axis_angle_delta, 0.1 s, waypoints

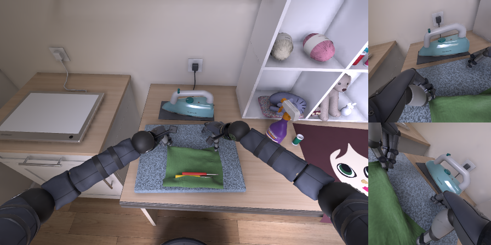R 583 -118 778, 2 7 -100, 90 43 5, 95, tips 14 -8 124, 21 103 125, 4 103 126, -13 103 122, -27 99 105. L 553 66 802, 5 -38 -92, -98 -21 3, 0, tips 16 -41 125, 22 -52 126, 4 -48 125, -13 -47 122, -28 -49 109. Base. Head 0 50. Camera 127 0 1449, 64 0 -77, 0 -100 0

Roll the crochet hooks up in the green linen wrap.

right position: 0.0 0.0 -0.1; gripper: 9.6; thumb: 0.1 -0.1 0.0; index: 0.0 0.0 0.0; middle: 0.0 -0.1 0.0; ring: 0.0 0.0 0.0; little: -0.1 0.2 -0.1
left position: 0.0 0.0 0.0; thumb: 0.1 -1.6 -0.6; index: -0.2 1.0 -0.4; middle: 0.1 0.4 -0.2; little: 0.0 0.0 0.0
base: 0.0 0.0 0.0
head: 0.0 -0.1
